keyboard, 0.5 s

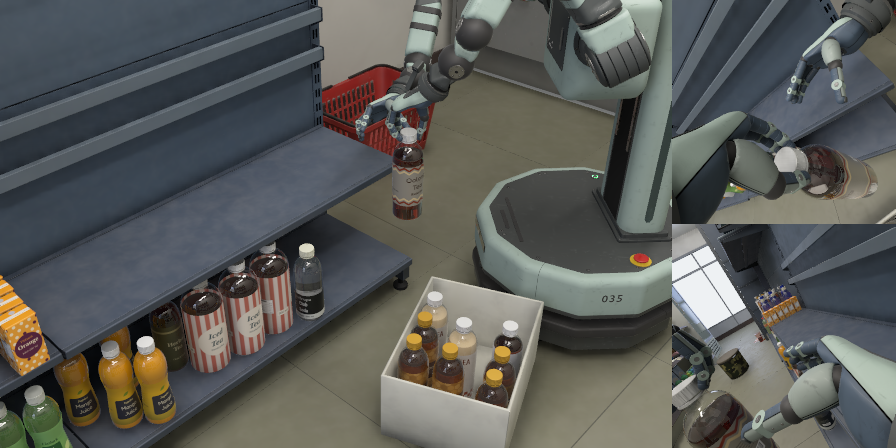R 83 808 1551, 10 23 -97, -100 2 -10, 81, tips 13 -10 103, 18 89 104, 3 90 105, -11 90 102. L 128 773 1460, 0 100 0, 92 0 -38, 26, tips 13 -17 105, 18 -55 105, 3 -57 106, -11 -49 102. Camera 1350, -2 56 83, 100 3 0

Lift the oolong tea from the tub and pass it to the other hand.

R> d8 f12 s18 k11 q1 L> a28 r39 w10 q12 x15
